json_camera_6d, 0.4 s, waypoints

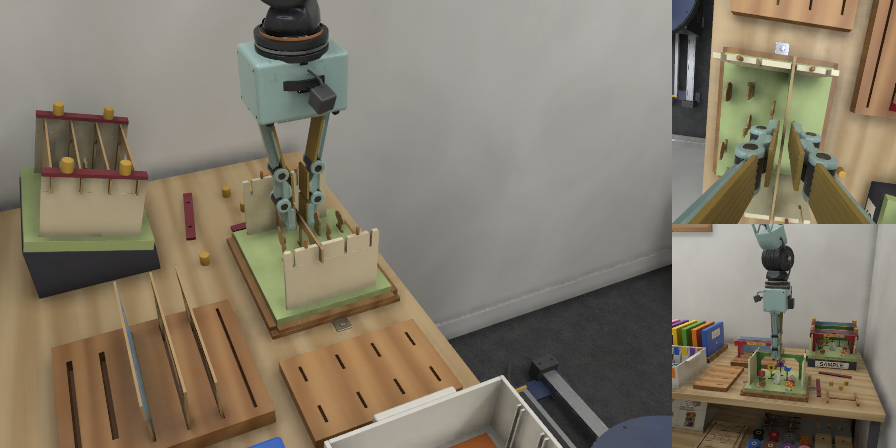R -56 -20 886, -1 81 59, -92 23 -33, 14. Base. Camera 639, 1 -81 -59
{"arm": {"position": [-0.056, -0.020, 0.886], "rotation": [0.401, 0.543, -0.738, -0.916, 0.230, -0.328], "gripper": 0.014}, "base": [0.000, 0.000, 0.000]}

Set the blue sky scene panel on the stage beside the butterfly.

{"arm": {"position": [-0.059, -0.040, 0.867], "rotation": [0.402, 0.543, -0.737, -0.916, 0.230, -0.329], "gripper": 0.023}, "base": [0.000, 0.000, 0.000]}
